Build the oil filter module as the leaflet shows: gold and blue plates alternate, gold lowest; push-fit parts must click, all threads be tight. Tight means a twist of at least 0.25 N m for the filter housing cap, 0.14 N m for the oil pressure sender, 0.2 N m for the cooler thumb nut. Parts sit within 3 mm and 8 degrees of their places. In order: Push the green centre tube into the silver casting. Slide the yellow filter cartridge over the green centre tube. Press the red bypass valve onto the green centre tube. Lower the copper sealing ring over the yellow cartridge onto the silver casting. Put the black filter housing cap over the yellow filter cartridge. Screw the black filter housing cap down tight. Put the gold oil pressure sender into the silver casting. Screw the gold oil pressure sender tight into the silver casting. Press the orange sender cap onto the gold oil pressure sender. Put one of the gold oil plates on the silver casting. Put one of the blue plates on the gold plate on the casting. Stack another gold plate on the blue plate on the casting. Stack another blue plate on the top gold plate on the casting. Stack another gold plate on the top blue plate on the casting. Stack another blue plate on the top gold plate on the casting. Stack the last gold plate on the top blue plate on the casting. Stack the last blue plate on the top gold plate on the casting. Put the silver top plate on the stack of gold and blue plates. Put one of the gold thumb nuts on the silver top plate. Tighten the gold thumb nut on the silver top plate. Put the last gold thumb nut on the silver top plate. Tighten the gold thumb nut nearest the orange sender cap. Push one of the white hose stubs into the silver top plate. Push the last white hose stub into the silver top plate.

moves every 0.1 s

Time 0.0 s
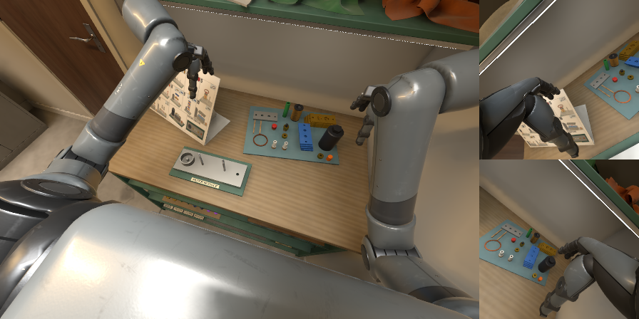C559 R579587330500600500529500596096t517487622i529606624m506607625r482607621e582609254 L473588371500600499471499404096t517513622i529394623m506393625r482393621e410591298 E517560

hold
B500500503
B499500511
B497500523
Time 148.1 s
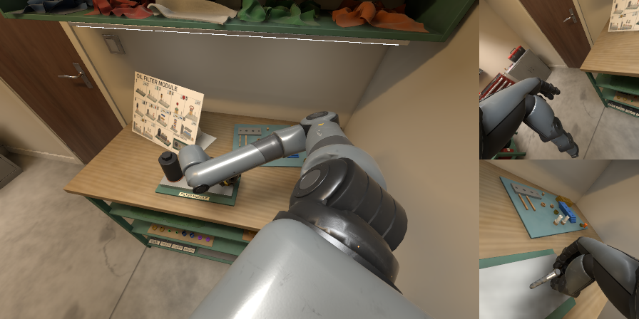C548 R490643352500600500587500549018t516528623i525562624m506564624r487542557e554575343 L365592263501600500574499433096t517513622i529394623m506393625r482393621e404595175 E452548

R500501500500493500500t500498500i500502500m500502500
R499502500500477500500t500498500i500502500m500502500
R499502500500459500500t500494500i501506500m500507500r500500501e517477501
R500502499500451500500t500493500i501508500m500508500r500499505
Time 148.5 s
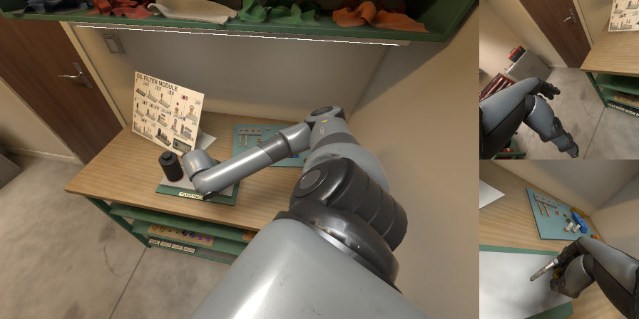C548 R489643352500600500567500574024t516526623i525566624m506567624r487541558e558569343 L365592263501600500574499433096t517513622i529394623m506393625r482393621e404595175 E452548

R501502498500448500500t500493500i501508500m500507500r500499506
R501502498500448500500t500494501i501506501r500499506
R501502498500448500500m500503501r500500504
R501502498500448500500t500501500m500501500r500500503
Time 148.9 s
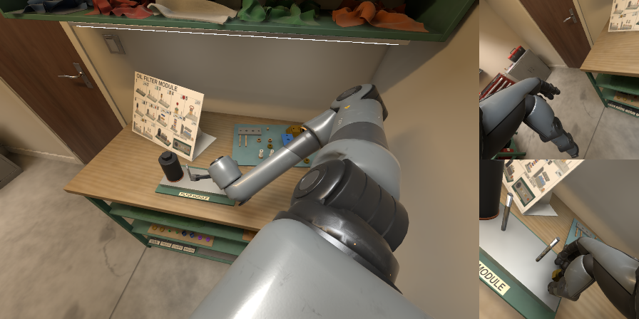C548 R489642352500600500497500600038t517519623i526574625m506574624r487540565e570555340 L365592263501600500574499433096t517513622i529394623m506393625r482393621e404595175 E452548

R501502498500448501500t500510498i500496499m500496499r500501500
R501502498500448501500t501518497i499492499m500492498r500500497
R502502498500451500500t501522495i499489498m500489497
R502501501500469500500t501516496i499493499m500493498r500500497
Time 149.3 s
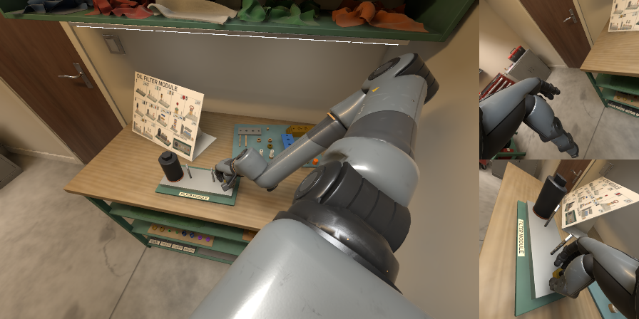C548 R489643351500600501429500570021t519530622i525567624m506567623r487540563e577539334 L365592263501600500574499433096t517513622i529394623m506393625r482393621e404595176 E452548

R501501504t499510498m500497500r500500497
Rt498503500i500502501m500499501
Rt497495501i501506501m500503501r500500497
Rt497498501i500505501m500502501r500501499
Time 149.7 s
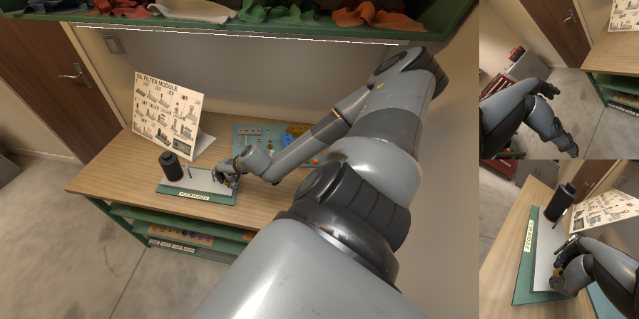C548 R490643351500600500422500563021t519530623i525566624m506567623r487540560e578537333 L365592263501600500574499433096t517513622i529394623m506393625r482393621e404595176 E452548

R500501504500501500500t499511497i500496499m500496499r500501500
R500502503500503500500t501527490i499487497m500488496
R500502503500504500500t503537483i499482494m500484493r500501499
R499501504501507500500i499488495r500501498
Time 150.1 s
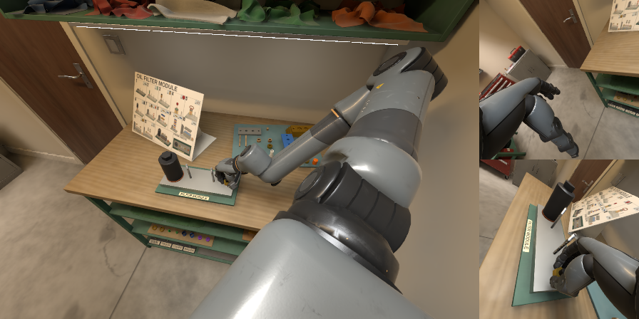C548 R490643351500600499425500566015t519532622i525561623m506565623r487541560e577538334 L365592263501600500574500433096t517513622i529394623m506393625r482393621e404595176 E452548

R498501505501523500500t503536483i499486495m500482493r500501498
R498501505500541500500i499487496r500501498e490524511
R499501505500550500500
R499501505501552499500m500483492
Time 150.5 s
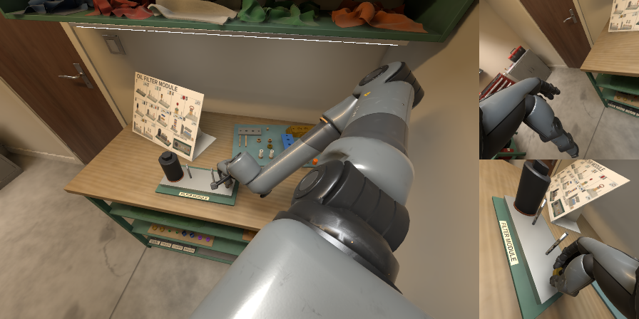C548 R489643351499600499466500594014t519532623i525560623m506564623r486543557e574546337 L365592263501600500574500433096t517513622i529394623m506393625r482393621e404595176 E452548

R500501505501553499500t503534484i499490496m500485493
R501501504500552499500t502532486i499491497m500486494
R502501504500552499500t502530487i499492497m500487494e469537510 L500500502
R502501504500552499500t502529487e469533507
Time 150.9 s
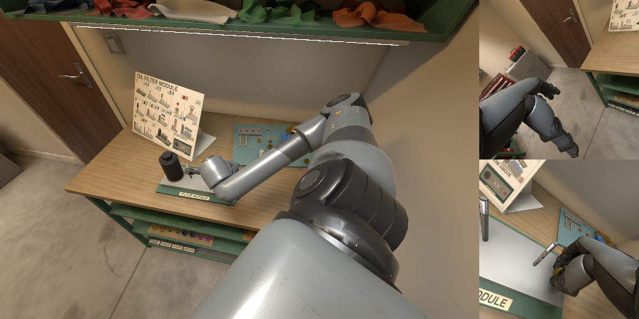C548 R489643352499600500542501591014t519532623i525560623m506564623r486543557e563564342 L365592263501600500574499433096t517513622i529394623m506393625r482393621e404595176 E452548

R502501503500552499500t502528488i500493497e471530504
R502501502500548499500m500488495
R502501502500530498500
R501501501t502529487m500486494
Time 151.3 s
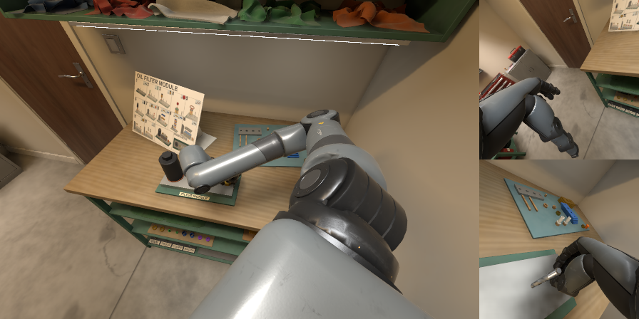C548 R490643352500600500587500549014t519532623i525561623m506564623r486543557e554574343 L365592263501600500574499433096t517513622i529394623m506393625r482393621e404595175 E452548

R501501501500502499500
R502501501500501500500t502530487i499491497m500485493
Rt502531486i499490497
R501501501t502524491i499493498m500488495
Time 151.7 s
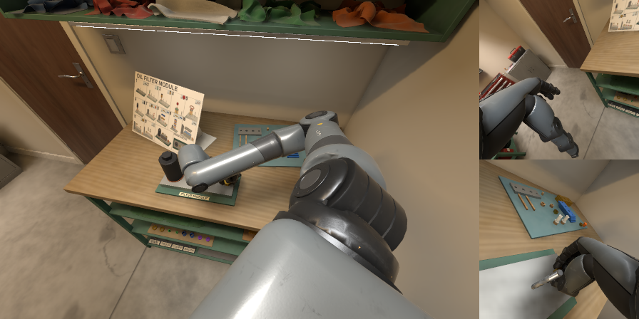C548 R489643352500600500588500547014t519532622i525561623m506565623r486543557e554574343 L365592263501600500574499433096t517513622i529394623m506393625r482393621e404595176 E452548

R501501501500499499500t500508498i500498499m500496499 L501500500
R501501501500497500500t500499500i500501500m500501500
R501501501500497500500t500499500i500502500
R501501500500494500500t500499500i500502500m500502500
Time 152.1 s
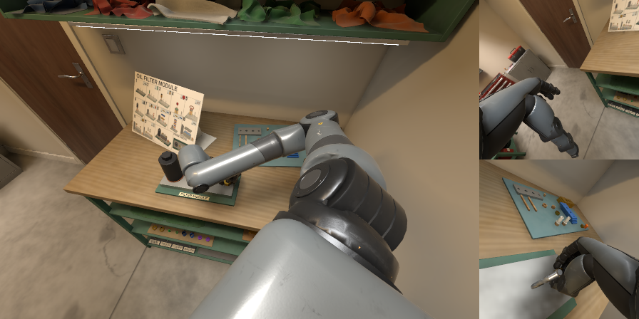C548 R489643352500600500586500551018t519530623i525562623m506566624r486543557e554574343 L365592263501600500574499433096t517513622i529394623m506393625r482393621e404595175 E452548

R501501500500477500500t500498500i500503500m500502500
R500502499500459500500t500493500i501506501m500505500r500499501
R501501498500450500500t498491500i501506501r500499505e525470498
R501501497500448500500t497490501m500503501r500499505
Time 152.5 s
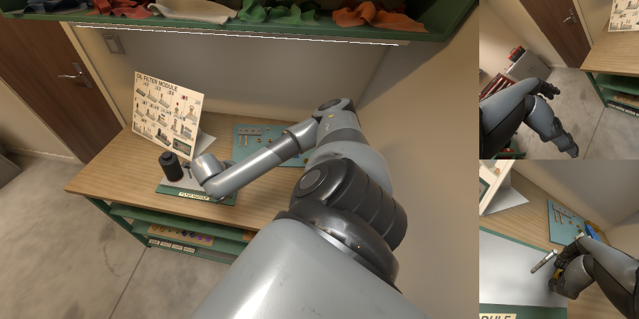C548 R489643352500600500543500590029t519524623i525568624m506571624r487542560e561566343 L365592263501600500574499433096t517513622i529394623m506393625r482393621e404595175 E452548

R501501498501448500500t497492501i500504501r500499505
R500502498500448500500t497495501r500499505
R501502498500448500500r500499504
R502502498500448501500
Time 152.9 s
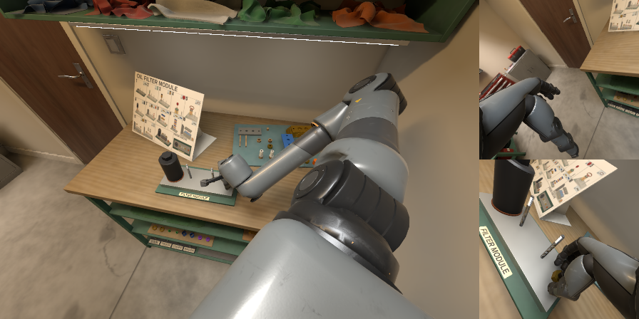C548 R489643352500600501468499595036t517519624i526571625m506572625r487540566e573550338 L365592263501600500574499433096t517513622i529394623m506393625r482393621e404595175 E452548

R502502498500448501500t498499500r500500501
R502502499500452500500t498500500r500500501
R503502500500470500500t499501500
R502502501500489500500
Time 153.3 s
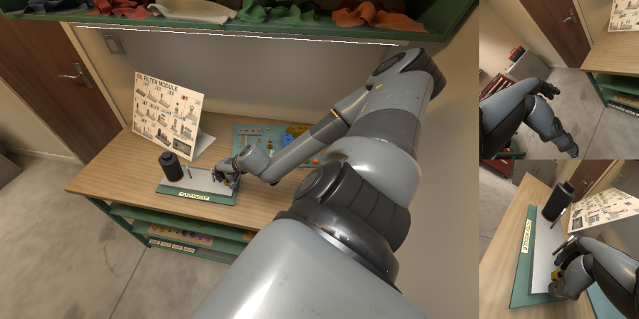C548 R489643351500600501423500564035t516520623i526571625m506572625r487540567e577538333 L365592263501600500574499433096t517513622i529394623m506393625r482393621e404595175 E452548

R501502501t499501501
hold
R501502501500500501500t500503500i500498500m500497500
R501503501500501501500t500507500i499492500m500491500
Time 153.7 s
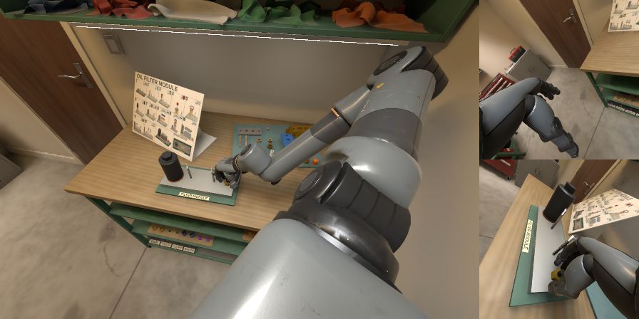C548 R490643351500600500423500563032t517521624i526570625m506570625r487540567e578537333 L365592263501600500574499433096t517513622i529394623m506393625r482393621e404595176 E452548

R500503501500503501500t500507499i499490500m500493500
R500503501500503500500i500495500m500494500
R499503501500507500500t500508500m500499500 L499500501
R499503501500524500500t501506500
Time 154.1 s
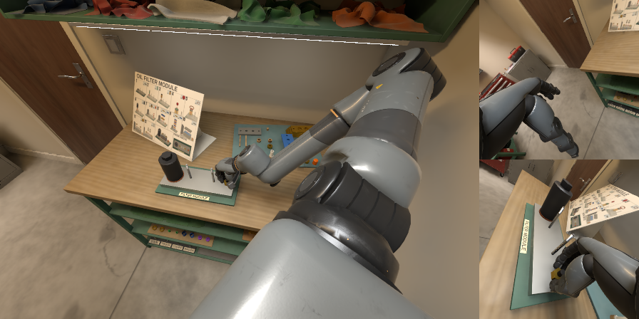C548 R490643352500600500430500571022t515525624i525564625m506564625r487540567e577538333 L365592263501600500574499433096t517513622i529394623m506393625r482393621e404595175 E452548

R499503501500541501500t501506500
R499503501500550501500t503509498i500496499m500495498e485537514
R498503501500552500500t505521493i499490497m500490496r500500497
R497503501501551499500t507531488i499485495m500486494
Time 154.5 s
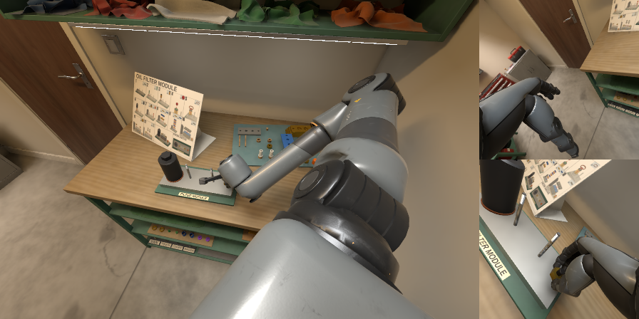C548 R490643352499600499495501600016t513528623i525562624m506560623r487540565e572550339 L365592263501600500574500433096t517513622i529394623m506393625r482393621e404595176 E452548

R497503501501551499500t507529489i499487495m500490495r500500497e469545514
R498502502501552499500t507525491i499488496m500491496r500500497
R498502503500552499500t508525492r500500497
R498502503500552499500t508524492r500500497
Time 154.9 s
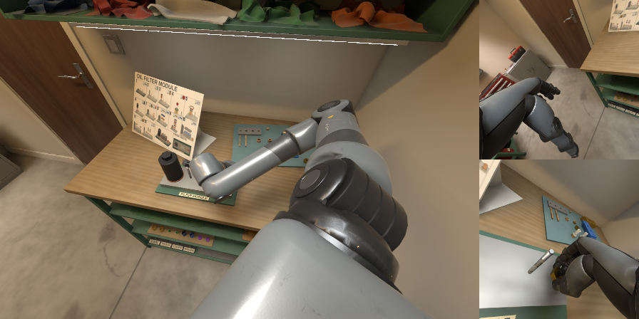C548 R490643352500600500565501576015t511529623i525561624m506560623r487540561e560567343 L365592263501600500574500433096t517513622i529394623m506393625r482393621e404595176 E452548

R498502503501549499500t508523493i499490497m500492497r500500497e473527502
R497502502501530499500t508521494
R497502503500512500500t509520494i499491497m500493497r500501497
Rt508518495i499491497
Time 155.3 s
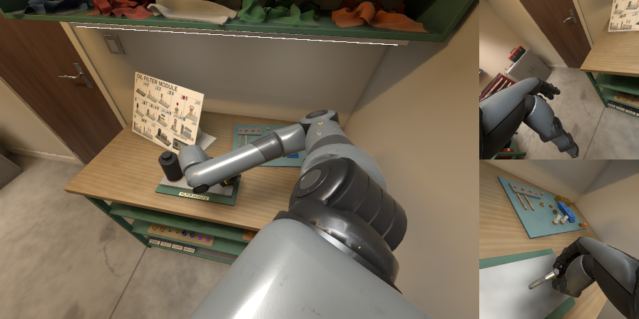C548 R490643352500600500588500547015t512529623i525562624m506560624r487541558e554574344 L365592263501600500574500433096t517513622i529394623m506393625r482393621e404595176 E452548

R498502503t508517495m500493497
Rt506513497i499494498m500495498r500501499
R498502503500499500500t502504499i500498499m500498499r500500501
R498502503500497500500t500499500i500501500m500501500
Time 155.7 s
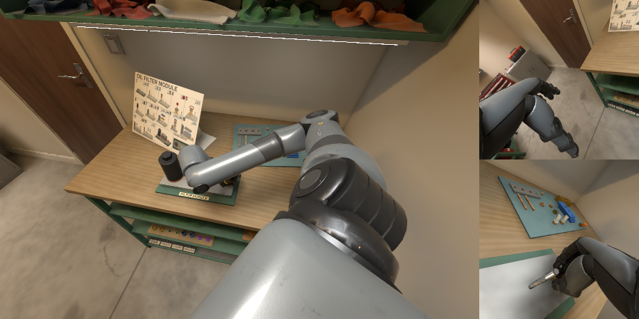C548 R490643352500600500588500548017t512528623i525563624m506561624r487542557e554574344 L365592263501600500574499433096t517513622i529394623m506393625r482393621e404595176 E452548

R498502503500497500500t500499500i500501500m500501500
R498502503500494500500t500498500i500502500m500502500
R498502502500477500500t501498500i500502500m500502500
R498502500500459500500t502495500i501506500m500506500r500499501
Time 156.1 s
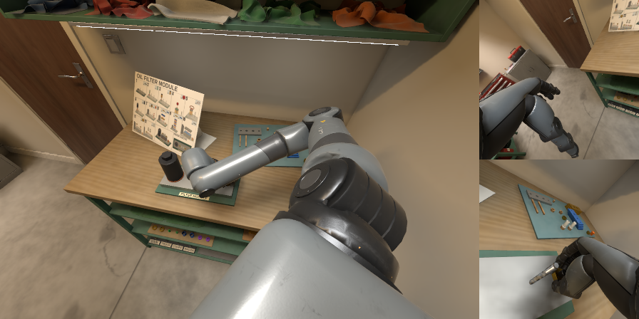C548 R490643352500600500573500568023t512526623i525565624m506565624r487541558e556572343 L365592263501600500574499433096t517513622i529394623m506393625r482393621e404595175 E452548

R499502499500450500500t504493501i501509501m500508500r500499504
R501502499500448500500t505493501i501509501m500508500r500499506 L501500501
R501502498500448501500t504494501i501507500m500503500r500499506e530462491
R501503497500449501500t503496500i500505500r500500504
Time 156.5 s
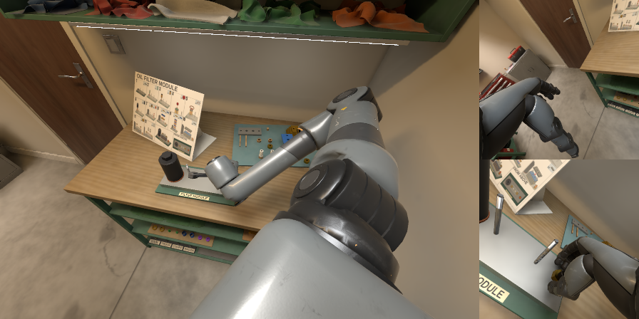C548 R489643352500600500506500600036t518521624i526574625m506573624r487540565e567558341 L365592263501600500574499433096t517513622i529394623m506393625r482393621e404595176 E452548

R501503498500448500500i500502500
R502503498500448500500i500498500m500499500r500500501
R502502498500448500500t498500500i500498500r500500501
R503502498500451500500t497504500i500498500m500498500
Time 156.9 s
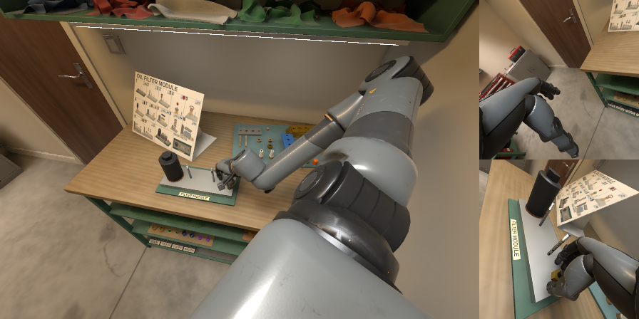C548 R489643352500600501435499576036t519520623i526574625m506571624r487540566e576542335 L365592263501600500574499433096t517513622i529394623m506393625r482393621e404595176 E452548

R503502499499469501500t498515498i500494499m500493498r500501498
Rt500523494i499489497m500489496r500500497
R500502501500498500500t501519495i499489498m500492497r500500497 L499500500
Rt499493501i500503501m500507502r500500502
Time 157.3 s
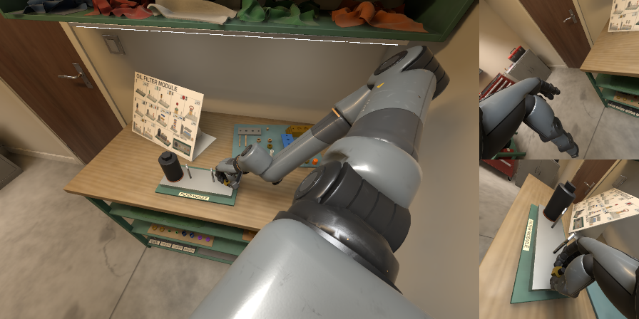C548 R490643351500600500422500563018t518530622i525565623m506565622r487540563e577537333 L365592263501600500574500433096t517513622i529394623m506393625r482393621e404595176 E452548

Rt498490502i501507502m500509503r500500503
Rt499500501i500502501m500502502
R499502501500502500500t501520495i499490498m500489497r500500499
R499502500500503500500t503536486i499482495m500481493r500500497
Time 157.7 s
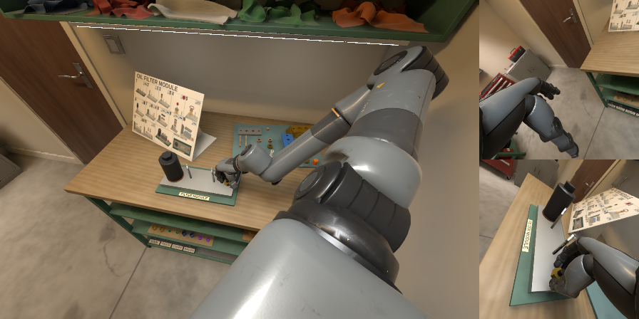C548 R490643351500600500423500564018t517529623i525563623m506564623r487540565e577537333 L365592263501600500574499433096t517513622i529394623m506393625r482393621e404595176 E452548

R499502501500503501500t504539482i499482494m500482492
R497502503500507501500t505537483i499484495m500483493r500500497
R497502504500524500500r500500497
R497502504501541500500
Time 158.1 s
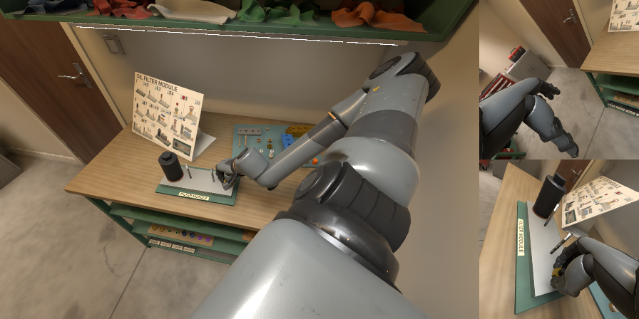C548 R489643351500600500442500581015t516530623i525561623m506563623r487540561e577540335 L365592263501600500574500433096t517513622i529394623m506393625r482393621e404595176 E452548

R498502504501550500500i499487495r500500497e484536515
R498502504500552500500t506535484i499489495m500485493
R498502504500552499500t506532486i499490496m500486494r500501497
R499502504500551499500t506531487i499491497m500487495
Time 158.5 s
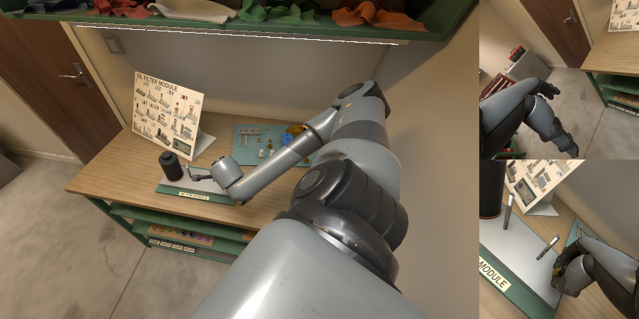C548 R489642352499600500514500599015t515530623i525561623m506563623r487541558e569555341 L365591263501600500574500433096t517513622i529394623m506393625r482393621e404595176 E452548

R499502503501551499500t506530488i499492497
R499502503501552499500m500488495r500501499e468536507
R500502504500552499500t506529488 L500500502
R500502503500548499500t506528489r500501499
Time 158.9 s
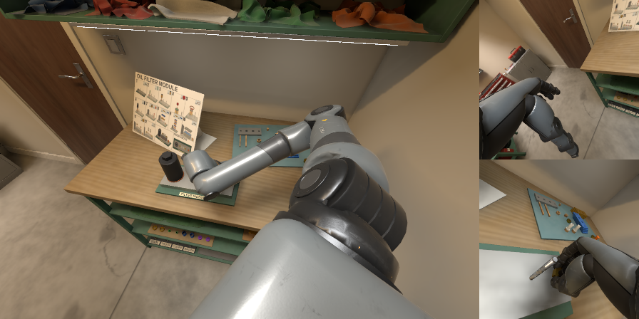C548 R489643352500600500578500562015t516531623i525561623m506564624r487542557e557570344 L365592263501600500574499433096t517513622i529394623m506393625r482393621e404595176 E452548

R500502502500531499500
hold
L501500501
Rm500486494
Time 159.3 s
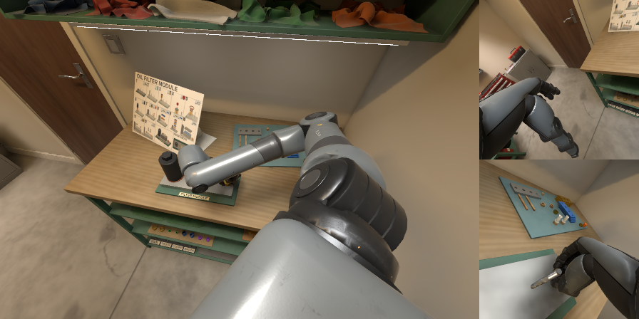C548 R489643352500600500588500547015t516531623i525562623m506564624r486543556e553575343 L365592263501600500574499433096t517513622i529394623m506393625r482393621e404595176 E452548

Rt504522493i499493498m500489496 L500501500
R499502502500499500500t501508498i500498499m500496499
R500502502500498500500t500499500i500501500m500501500 L499500501
R500502502500497500500t500499500i500501500m500501500
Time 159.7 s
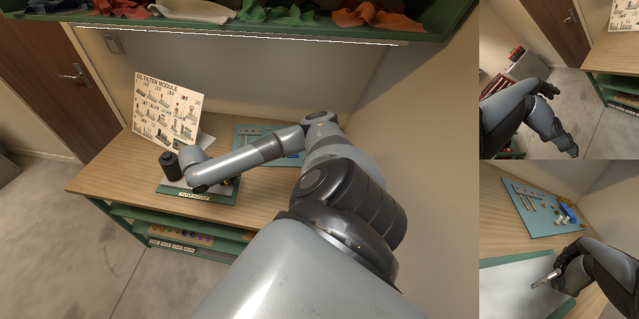C548 R489643352500600500587500549018t516530623i525563623m506565624r486543556e554575343 L365592263501600500574499433096t517513622i529394623m506393625r482393621e404595176 E452548

R500502501500494500500t500498500i500502500m500502500
R499502500500477500500t500498500i500503500m500502500
R500502500500459500500t500492500i501506501m500505500r500499502e517479500
R501502499500450500500t500491501i501506501m500506500r500499505
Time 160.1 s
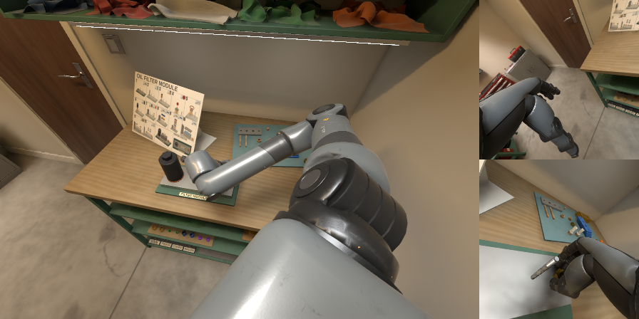C548 R489643353500600500560500580026t517526623i525567624m506569624r487542558e558570343 L365592263501600500574499433096t517513622i529394623m506393625r482393621e404595175 E452548

R501502497500448500500t500491501m500506500r500499505
R501502497500448500500t500493501i500503501r500499506e529462492
R501502497500448500500i500502501m500499501r500499505
R501502498500449500500t498496500i500502500r500499504
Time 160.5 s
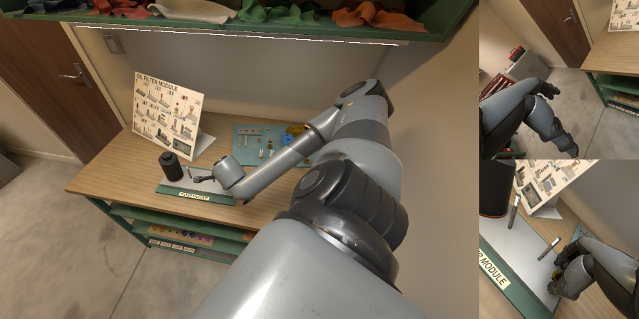C548 R489643352500600500487500599036t518519624i526571625m506573625r487540565e570554340 L365592263501600500574499433096t517513622i529394623m506393625r482393621e404595175 E452548

R501503498500448501500t499500500m500501500
R501503498500448501500t499507499i500498499m500500499
R503503499500452500500t500512499i500495500m500498499r500500497
R504502500500469500500t500516497i499493499m500494498
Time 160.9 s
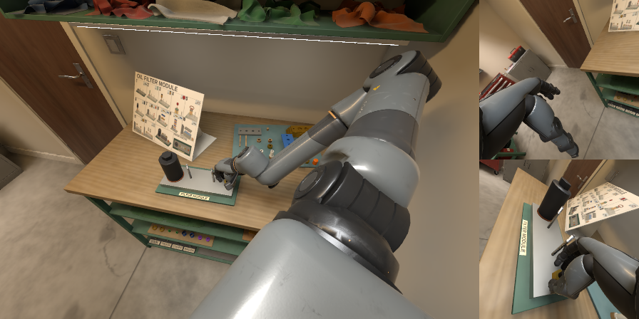C548 R489643351500600501425500567027t519526623i525569624m506571624r487540564e577539334 L365592263501600500574499433096t517513622i529394623m506393625r482393621e404595176 E452548

Rt500514497i499492499m500494499r500500497
Rt499508498i500495499r500500497
Rt498504500i500498500m500499501
Rt498505499r500500497
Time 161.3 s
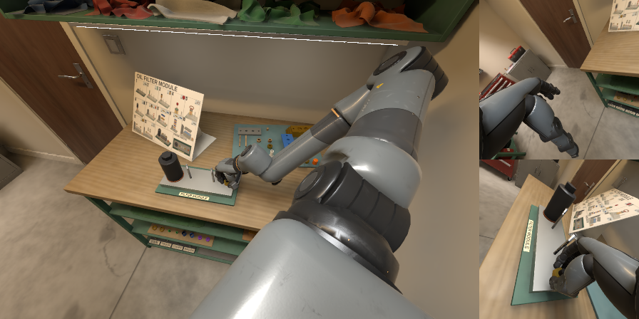C548 R490643351500600500423500563019t519530622i525563624m506567623r487540561e577537334 L365592263501600500574499433096t517513622i529394623m506393625r482393621e404595176 E452548

R499502503500501500500t500517495i499493498m500494498r500501498
R499502503500503500500t502530487i499486495m500487494
R499502504501504500500t503535484i499485495m500486494r500501498
R499501504501507500500t504535483i499484494m500485494r500501498
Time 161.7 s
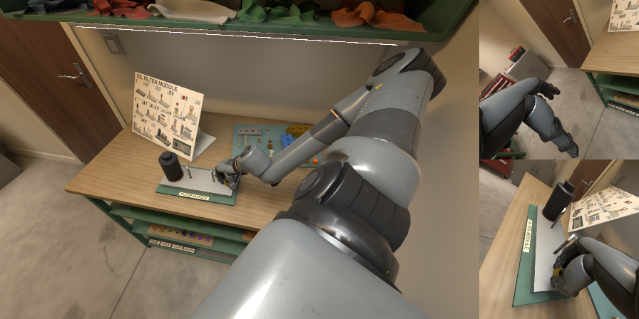C548 R489643351500600500425500566014t519532622i525560623m506565623r487541558e577538334 L365592263501600500574500433096t517513622i529394623m506393625r482393621e404595176 E452548

R498501505500523500500t504535483m500485494
R498501506500541500500r500501499
R499501505501550500500r500501499e484536514
R499502505501552499500t503534484i499486495m500486494e478540517
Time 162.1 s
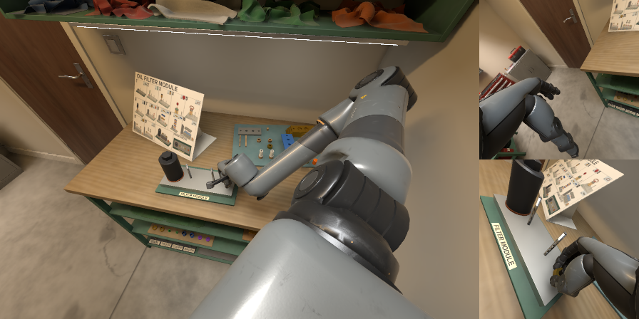C548 R489643351499600500475500597013t519532622i525559623m506564623r486543557e574547337 L365592263501600500574499433096t517513622i529394623m506393625r482393621e404595176 E452548

R499502505501552499500e472544516
R500501505500552499500t503532486i499488496m500487495
R501502505500552499500t503531487i499489496m500488495 L501501502
R501502504501552499500t503529488i499490496
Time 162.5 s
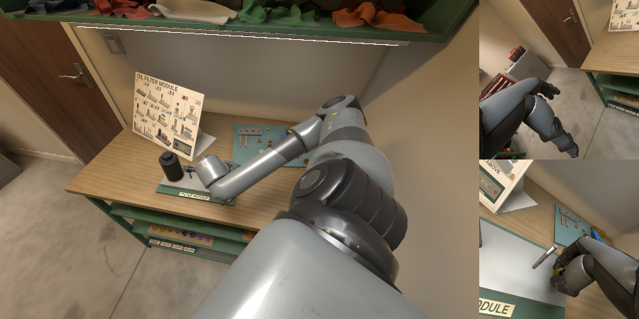C548 R489643352499600500550500587013t518532622i525559623m506564623r486543557e563564343 L365592263501600500574499433096t517513622i529394623m506393625r482393621e404595176 E452548

R502501503500552499500t503526490i499492497m500490496e471532503
R502501503500548499500t503524491m500491496 L500500502
R501501502500531498500
Rt503525490m500490496
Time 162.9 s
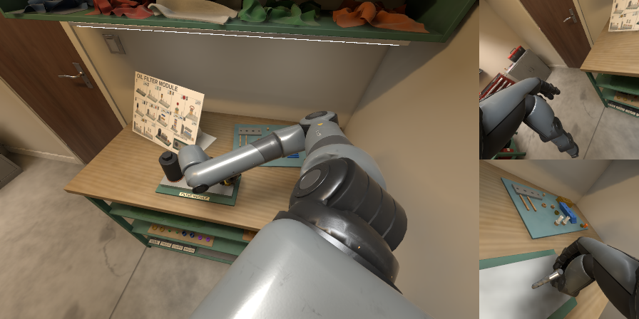C548 R489643352500600500588500547014t517532622i525560623m506566623r486543557e554575343 L365592263501600500574499433096t517513622i529394623m506393625r482393621e405595175 E452548

L501499500
Rt504529488i499487496m500485495
Rt503523492i499490497m500489496 L500500500
R501501501500499500500t501508498i500497499m500496499 L500500500
R501502501500498500500t500499500i500501500m500501500
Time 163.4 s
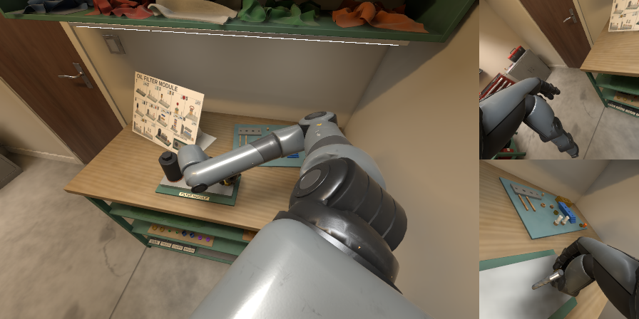C548 R489643353500600500588500548014t517532623i525559624m506565624r486543557e553575343 L365592263501600500574499433096t517513622i529394623m506393625r482393621e404595175 E452548

R501502500500497500500i500502500m500502500
R500502500500493500500t500499500i500502500m500502500
R500502500500477500500t500498500i500503500m500503500
R501502499500459500500t500492500i501508500m500506500r500499502e518478500
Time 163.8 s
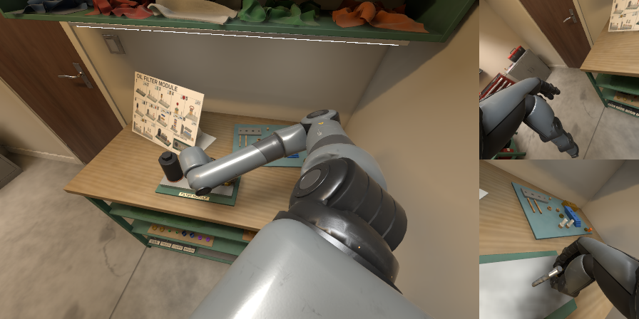C548 R489643353500600501579500562018t518530622i525562624m506568624r486543557e556573343 L365592263501600500574499433096t517513622i529394623m506393625r482393621e405595175 E452548

R501502498500450499500t499490500i501509500m500506500r500499505
R501502497500449500500t498490501i501509501m500506501r500499505
R501502497500449500500t498492502i501506501m500503501r500499506
R501502498500448500500m500501501r500499505
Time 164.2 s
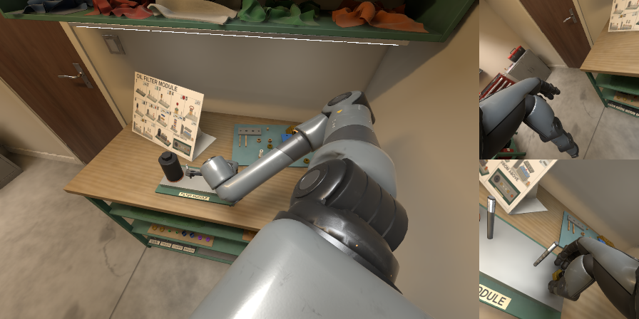C548 R489643353500600501516499599036t518521623i526572624m506575624r487541562e567559341 L365592263501600500574499433096t517513622i529394623m506393625r482393621e404595175 E452548

R501502498500448500500t499499500i500501500r500499504
R502503498500448500500t499507499i500497500m500497499r500500501
R503503498500448500500t500513498i500494499m500495498r500500497
R504503499500452500500t500517497i499491499m500492498
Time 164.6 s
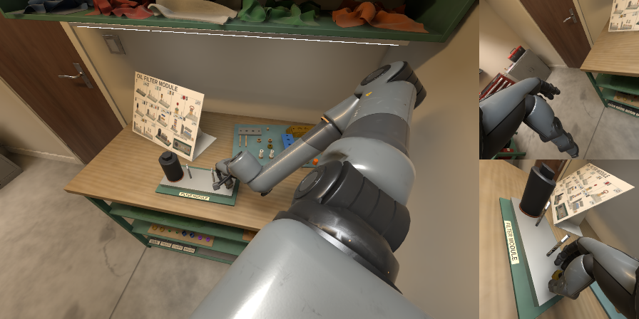C548 R489643352500600501442499582030t519525623i526571624m506572624r487541565e576542335 L365592263501600500574499433096t517513622i529394623m506393625r482393621e404595176 E452548

R504502501500470500500t499513497i500494499m500495499r500500497
R503502504500488500500t496492501i500504501m500502502r500500503
Rt495489502i501507501m500504502r500500504
Rt494488501i501508501
